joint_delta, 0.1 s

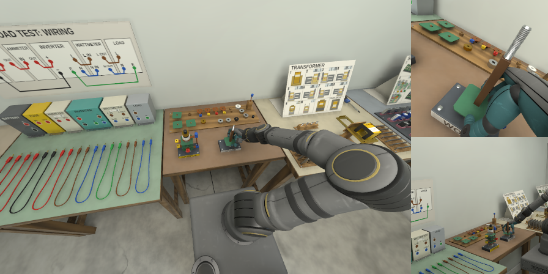R joints 107 29 82 136 25 17 -47, 407 -52 37, 0 39 -92, 100 1 0, 32, tips 13 9 93, 13 70 94, 5 37 53. Torso joints 476. Base. Head -10 52. Camera 13 145 613, 61 -11 -79, -17 -99 0

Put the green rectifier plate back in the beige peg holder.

R552472557492510536517485t500506499i500495499m500500500 B500500500
